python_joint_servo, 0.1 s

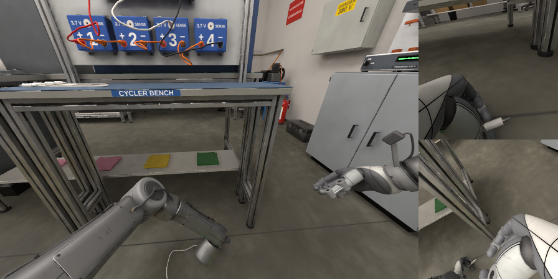R joints 88 126 -96 127 -55 43 -121, 415 -344 494, 5 82 -58, 77 -40 -50, 10, tips 17 32 122, 18 70 124, 7 47 80, -11 44 72. L joints 78 6 -120 76 -155 52 -21, 573 -88 3, 12 -41 -91, -96 -28 0, 7, tips 16 -31 121, 19 -61 124, 6 -47 80, -11 -44 71. Torso joints 75. Base. Camera 143 -9 805, 90 -7 -44, -8 -100 0
right.servo_j([1.532, 2.194, -1.670, 2.209, -0.961, 0.742, -2.107])
right.gripper.move(0.010)
right.move_thumb(0.017, 0.032, 0.122)
right.move_index(0.018, 0.070, 0.124)
right.move_middle(0.007, 0.047, 0.080)
right.move_ring(-0.011, 0.044, 0.072)
left.servo_j([1.369, 0.100, -2.097, 1.326, -2.708, 0.908, -0.362])
left.gripper.move(0.007)
left.move_thumb(0.016, -0.031, 0.121)
left.move_index(0.019, -0.061, 0.124)
left.move_middle(0.006, -0.047, 0.080)
left.move_ring(-0.011, -0.044, 0.071)
torso.move(0.075)
base.move(0.000, 0.000, 0.000)

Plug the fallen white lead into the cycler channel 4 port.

right.move_thumb(0.017, 0.031, 0.122)
right.move_ring(-0.011, 0.044, 0.071)
left.servo_j([1.364, 0.096, -2.099, 1.323, -2.710, 0.907, -0.362])
left.move_thumb(0.016, -0.029, 0.122)
left.move_index(0.019, -0.056, 0.124)
left.move_ring(-0.011, -0.044, 0.070)
